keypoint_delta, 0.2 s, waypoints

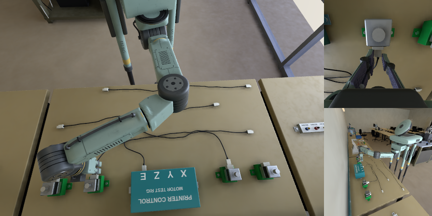R -258 653 36, 0 100 0, -100 0 -7, 21. Base. Camera 711, 1 91 41, 100 -1 0

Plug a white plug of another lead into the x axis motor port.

R501500502506499496493499496 B499500500
